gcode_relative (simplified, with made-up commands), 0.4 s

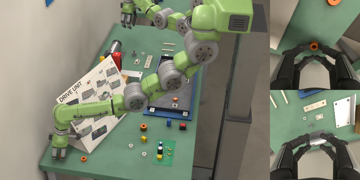R 525 -520 231, 0 0 -100, 26 97 0, 27, tips 18 -21 147, 18 22 147, -18 21 146, -18 -21 146. L 664 377 19, 21 8 -97, -34 94 0, 18, tips 18 13 146, 18 -20 146, -18 -6 143, -18 6 143. Base. Camera 74 1403 1246, 17 -78 -61, -98 -20 -2

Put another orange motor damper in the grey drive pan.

T1 G91 G1 X0.2 Y0.5 Z0.1 A0.0 B0.0 C0.0 S27.1
T2 G91 G1 X-11.9 Y3.4 Z45.8 A-0.9 B0.4 C-4.6 S3.0
T2 M100 (thumb) 0.0 3.8 1.8
T2 M100 (index) 0.0 -7.3 4.0
T2 M100 (middle) 0.0 -5.8 3.2
T2 M100 (ring) 0.0 5.7 3.2
